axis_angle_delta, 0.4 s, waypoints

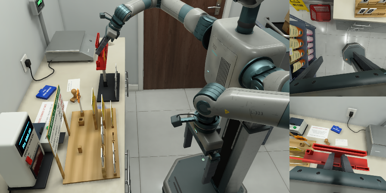R 592 -477 261, 57 -12 -82, -20 -98 0, 24. L 385 352 285, 0 0 -100, 0 -100 0, 128. Base. Camera 674 746 937, -21 -73 -64, -96 27 1

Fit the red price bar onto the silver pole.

right position: 0.0 0.0 -1.3; rotation: 0.48 0.87 0.08 0.1; gripper: 1.4
left position: 0.0 0.0 0.0; rotation: -0.37 -0.93 0.00 0.1
base: 0.0 0.0 0.0
